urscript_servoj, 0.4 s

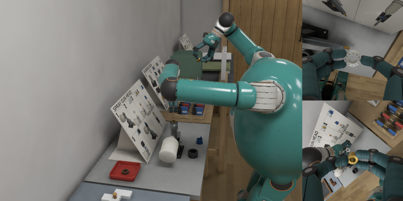R joints 110 77 -43 135 105 -96 -137, 342 -147 383, 54 16 -82, -55 -67 -49, 12, tips 0 -16 130, 12 13 131, -12 13 130. L joints 99 33 -71 92 -87 91 9, 443 -10 148, 1 -1 -100, 34 -94 1, 25, tips 0 23 129, 12 -19 131, -12 -19 131. Torso joints 476. Base. Camera 51 1270 739, 34 -86 -37, -94 -35 -5
servoj([1.9272, 1.3445, -0.7489, 2.3644, 1.8240, -1.6677, -2.3849]) # right
rq_move(231) # right
set_thumb([0.000, -0.016, 0.130]) # right
set_index([0.012, 0.013, 0.131]) # right
set_middle([-0.012, 0.013, 0.130]) # right
servoj([1.7307, 0.5837, -1.2462, 1.6066, -1.5218, 1.5942, 0.1641]) # left
rq_move(205) # left
set_thumb([0.000, 0.023, 0.129]) # left
set_index([0.012, -0.019, 0.131]) # left
set_middle([-0.012, -0.019, 0.131]) # left
set_torso([0.476])
set_base([0.000, 0.000, 0.0000])

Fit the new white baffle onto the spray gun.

servoj([1.9283, 1.3437, -0.7493, 2.3642, 1.8243, -1.6690, -2.3840]) # right
rq_move(255) # right
set_thumb([0.000, -0.010, 0.128]) # right
set_index([0.012, 0.006, 0.127]) # right
set_middle([-0.012, 0.008, 0.127]) # right
servoj([1.7109, 0.8216, -1.1794, 1.8386, -1.4401, 1.6517, 0.1136]) # left
rq_move(235) # left
set_thumb([0.000, 0.020, 0.128]) # left
set_index([0.012, -0.016, 0.130]) # left
set_middle([-0.012, -0.016, 0.130]) # left
set_base([0.000, 0.000, 0.0001])
